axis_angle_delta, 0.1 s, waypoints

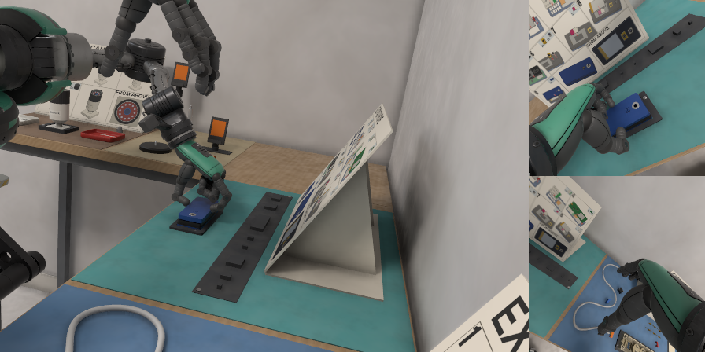R 480 -189 308, 0 0 -100, 100 0 0, 96, tips 15 -12 123, 21 106 124, 4 106 125, -13 107 122, -28 104 102. L 467 152 21, 0 -5 -100, -100 8 0, 27, tips 17 -18 107, 16 -76 108, 7 -45 63, -10 -43 56, -22 -42 51. Base. Camera 666 -713 359, -9 96 -27, 98 13 14

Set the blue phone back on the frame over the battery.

right position: 0.1 0.1 -0.1
left position: 0.0 0.0 -0.2; gripper: 1.2; thumb: -0.1 -0.7 -0.1; index: 0.1 0.9 -0.2; middle: 0.0 0.0 0.1; ring: 0.0 0.0 0.0; little: 0.0 0.0 0.0
base: 0.0 0.0 0.0
